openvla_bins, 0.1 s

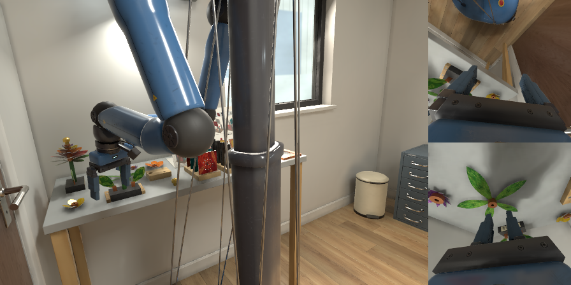R -430 111 1098, -43 90 8, 26 21 -94, 30. L -310 136 722, -9 94 32, -52 23 -82, 94. Base. Camera 393, -6 -97 -23

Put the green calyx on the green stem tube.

127 134 134 128 128 128 82 128 128 128 128 128 128 255 128 128 128
